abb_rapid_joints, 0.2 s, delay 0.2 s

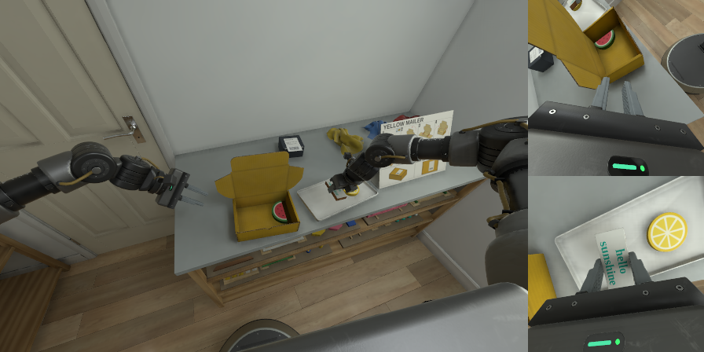R joints 91 53 -121 95 -43 -14 -55, 571 -414 902, 34 2 -94, 7 -100 0, 44. L joints 78 41 -86 99 -49 15 14, 535 112 1018, -1 -71 -71, -70 51 -50, 24. Torso joints 817. Base. Head -11 46. Camera 128 -15 1514, 68 -13 -72, -19 -98 0
T_ROB_R: MoveAbsJ [91.0,53.4,-121.2,95.4,-43.2,-14.2,-54.9], vmax, fine, tool0;
T_ROB_R: g_MoveTo 44.2;
T_ROB_L: MoveAbsJ [78.1,41.0,-86.2,98.9,-49.4,15.5,14.0], vmax, fine, tool0;
T_ROB_L: g_MoveTo 24.0;
Set_torso [816.8];
Set_base [0.0,0.0,0.0];
Set_head [-11.2,46.2];

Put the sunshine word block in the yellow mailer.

T_ROB_R: MoveAbsJ [91.5,53.5,-121.1,95.8,-44.1,-14.0,-54.5], vmax, fine, tool0;
T_ROB_R: g_MoveTo 40.7;
T_ROB_L: MoveAbsJ [78.1,41.0,-86.2,99.0,-49.4,15.4,14.0], vmax, fine, tool0;
